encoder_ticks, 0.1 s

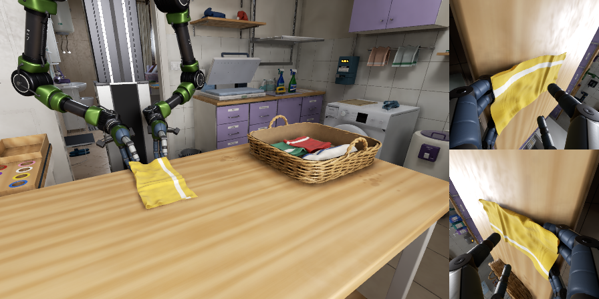R joints -47 -32 103 -103 -40 -60, 382 -71 920, 67 19 -72, -73 0 -68, 72, tips 0 -48 145, 12 38 145, -12 43 146. L joints -58 -26 100 -95 -51 -68, 382 28 920, 68 -16 -72, 73 0 68, 71, tips 0 48 145, 12 -39 146, -12 -42 146. Torso joints 773. Base. Camera 1187 -195 1263, -79 49 -36, 53 85 0
1514,1687,3221,874,1598,1364,72,0,-48,145,12,38,145,-12,43,146,1391,1749,3191,970,1470,1275,71,0,48,145,12,-39,146,-12,-42,146,773,0,0,2048

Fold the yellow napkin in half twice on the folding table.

1509,1687,3207,865,1592,1381,104,0,-49,145,12,79,139,-12,67,144,1386,1749,3177,964,1466,1290,103,0,49,145,12,-77,141,-12,-68,144,771,0,0,2048
